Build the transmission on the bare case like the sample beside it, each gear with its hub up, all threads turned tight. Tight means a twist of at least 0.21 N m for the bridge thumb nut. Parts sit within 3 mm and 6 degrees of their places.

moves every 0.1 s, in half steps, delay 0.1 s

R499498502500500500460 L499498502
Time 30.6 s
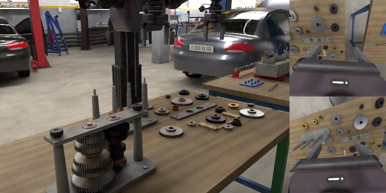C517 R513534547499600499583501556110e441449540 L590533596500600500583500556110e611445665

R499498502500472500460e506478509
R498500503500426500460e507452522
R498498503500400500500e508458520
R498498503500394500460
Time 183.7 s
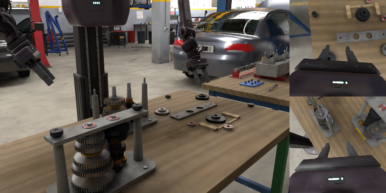C517 R426553461555582514524500403053e339468503 L578588587530583452415500448053e554462653

L507540562
L504528544
L503512523
hold
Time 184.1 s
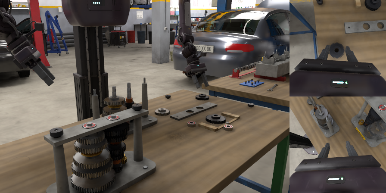C517 R426553461555582514524500403053e339468503 L580596599530583452415500448053e557465649

hold
hold
L499500502
L500510500
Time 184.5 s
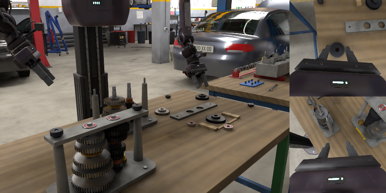C517 R426553461555582514524500403053e339468503 L580596599530583452415500447053e557465649

L500524496
L501536494
L499542497
L500540500
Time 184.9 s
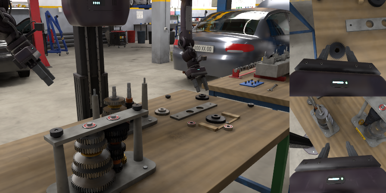C517 R426553461555582514524500403053e339468503 L580602598530583452415500448053e560470646

L499530502
L497518501
hold
hold
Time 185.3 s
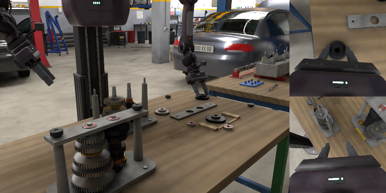C517 R426553461555582514524500403053e339468503 L580608598530582452415500447053e562476640

L499502502
hold
L499502502500500500460
L499502502500500500460
L499502502502500501460
hold
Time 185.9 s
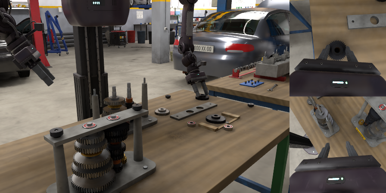C517 R426553461555582514524500403053e339468503 L580608598530582452415500447052e562476640

L499502502500500500460
L497502501500500500463
hold
hold
L497488498
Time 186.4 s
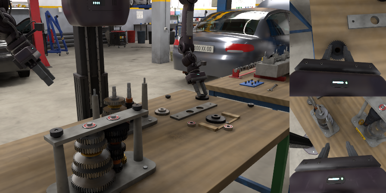C517 R426553461555582514524500403053e339468503 L581608598530583452415500447036e562476641

L492464493500502500500
L482444475498506499500
L459438455498510499500
L446442435498514499500
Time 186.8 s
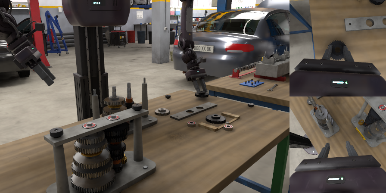C517 R426553461555582514524500403053e339468503 L577600594528583452413500450036e559468647

L441450427500516500500
L440456425500516500500
L439456426497516501500
L439456426497516501500
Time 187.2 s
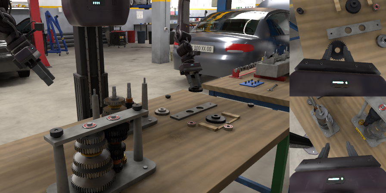C517 R426553461555582514524500403053e339468503 L564590578522583449408500461036e557465649

L438456428500516500500
L436456427500516500500
L439456426498516499500
L439456426498516499500
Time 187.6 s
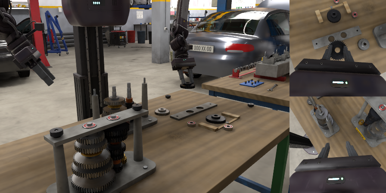C517 R426553461555582514524500403053e339468503 L551580561516583446404500472036e559467647

L439456426499516502500
L439456426499516502500
L440456429500516500500
L438456428498516499500
